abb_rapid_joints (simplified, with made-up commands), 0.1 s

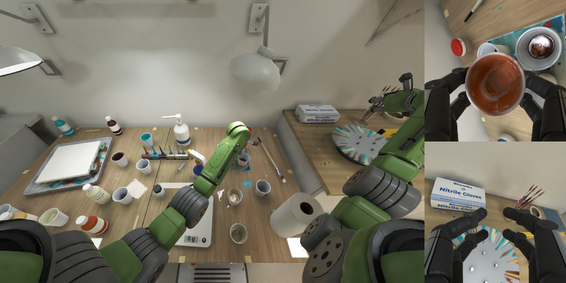R joints 50 37 61 26 46 -80 57, 625 -702 422, 79 -36 -50, -10 -88 47, 22, tips 18 -19 146, 18 19 146, -18 19 146, -18 -19 146. L joints -36 18 44 49 19 -93 42, 633 -154 151, 53 -20 -83, -77 29 -56, 44, tips 18 30 146, 18 -29 146, -18 -27 146, -18 29 146. Torso joints 652. Base. Head 0 48. Camera 113 -3 747, 67 0 -74, 0 -100 0
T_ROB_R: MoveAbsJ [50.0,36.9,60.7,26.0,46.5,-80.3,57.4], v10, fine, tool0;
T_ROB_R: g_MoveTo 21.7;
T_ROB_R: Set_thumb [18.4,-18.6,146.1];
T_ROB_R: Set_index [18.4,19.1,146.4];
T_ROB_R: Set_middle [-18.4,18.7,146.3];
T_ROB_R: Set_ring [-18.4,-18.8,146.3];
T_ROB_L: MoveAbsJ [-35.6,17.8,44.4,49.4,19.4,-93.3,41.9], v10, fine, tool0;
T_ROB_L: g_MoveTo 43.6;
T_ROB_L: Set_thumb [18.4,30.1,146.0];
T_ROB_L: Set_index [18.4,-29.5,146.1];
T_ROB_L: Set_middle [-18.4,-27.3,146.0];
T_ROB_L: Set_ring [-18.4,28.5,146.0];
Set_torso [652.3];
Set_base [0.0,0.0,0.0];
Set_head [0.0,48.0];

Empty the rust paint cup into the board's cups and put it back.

T_ROB_R: MoveAbsJ [50.0,36.1,60.7,26.4,46.4,-79.8,57.1], v40, fine, tool0;
T_ROB_R: g_MoveTo 21.5;
T_ROB_R: Set_thumb [18.4,-18.4,146.0];
T_ROB_R: Set_index [18.4,18.6,146.1];
T_ROB_R: Set_middle [-18.4,19.1,146.3];
T_ROB_R: Set_ring [-18.4,-18.9,146.3];
T_ROB_L: MoveAbsJ [-35.1,16.7,44.6,49.9,19.4,-92.8,41.3], v50, fine, tool0;
T_ROB_L: g_MoveTo 28.8;
T_ROB_L: Set_thumb [18.4,25.9,145.2];
T_ROB_L: Set_index [18.4,-22.1,144.5];
T_ROB_L: Set_middle [-18.4,-22.2,145.1];
T_ROB_L: Set_ring [-18.4,22.2,144.5];
Set_torso [658.2];
